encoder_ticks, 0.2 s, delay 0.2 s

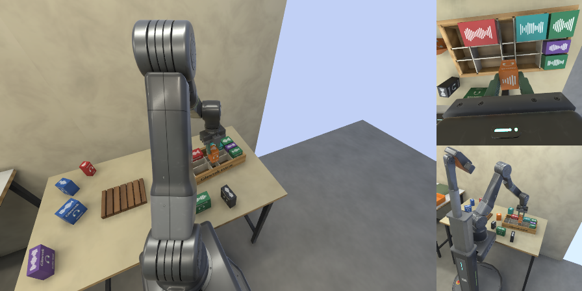R joints 28 40 92 0 48 -32, 449 -277 164, 0 0 -100, 8 -100 0, 37. Torso joints 524. Base. Camera -95 -38 769, 64 -32 -70, -44 -90 0
2362,2502,3095,2049,2594,1680,37,524,0,0,2048

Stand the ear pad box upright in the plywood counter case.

2364,2507,3097,2044,2588,1681,35,524,0,0,2048
